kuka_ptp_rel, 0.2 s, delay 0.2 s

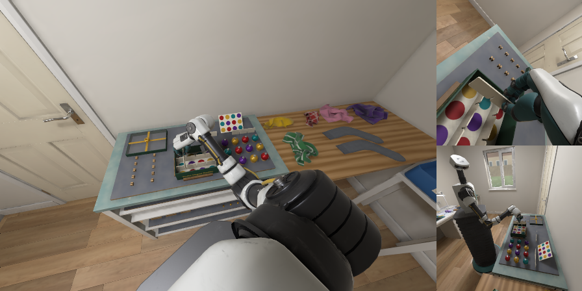R joints 19 18 98 49 -86 -56, 515 -235 122, 19 -1 -98, 46 88 8, 0, tips 15 41 124, 24 54 125, 7 54 125, -10 43 56, -22 42 51. Torso joints 447. Base. Head -42 49. Camera 50 -57 717, 49 -44 -75, -67 -74 0

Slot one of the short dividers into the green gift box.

PTP_REL {A1 -0.94, A2 -0.03, A3 -0.22, A4 -0.24, A5 1.77, A6 -0.67}
SET_index({index_x -0.6, index_y -0.7, index_z -1.0})
